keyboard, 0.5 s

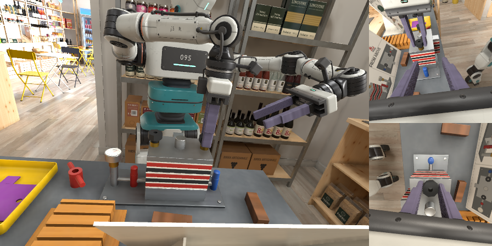R 87 227 442, 0 100 0, -5 0 -100, 37. L 250 171 496, -86 50 -8, -9 0 100, 56. Base. Camera 1265, 5 39 92, 99 -12 0

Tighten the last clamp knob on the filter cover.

R> a1 z19
